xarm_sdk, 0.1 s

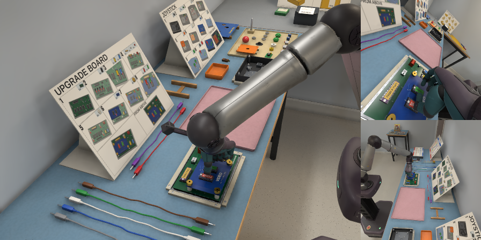R 484 182 41, 0 1 -100, 1 -100 -1, 10, tips 17 29 106, 18 65 108, 7 45 68, -10 41 60, -21 40 54. Base. Camera 276 859 693, 33 -75 -57, -92 -39 -3
arm.set_servo_cartesian([484.2, 182.0, 40.7, -179.6, 0.3, 0.5])
arm.set_gripper_position(92)
arm.move_thumb(17.4, 29.1, 106.4)
arm.move_index(17.5, 64.6, 107.8)
arm.move_middle(6.5, 44.5, 67.9)
arm.move_ring(-9.8, 40.6, 59.7)
arm.move_little(-21.4, 40.3, 53.9)
base.move(0.0, 0.0, 0.0)

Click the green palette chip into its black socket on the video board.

arm.set_servo_cartesian([484.5, 181.8, 42.6, -179.7, 0.2, 0.4])
arm.set_gripper_position(79)
arm.move_thumb(17.3, 31.5, 106.4)
arm.move_index(17.2, 62.1, 107.7)
arm.move_middle(6.6, 44.0, 73.9)
arm.move_ring(-9.8, 40.2, 64.3)
arm.move_little(-21.0, 38.5, 58.2)
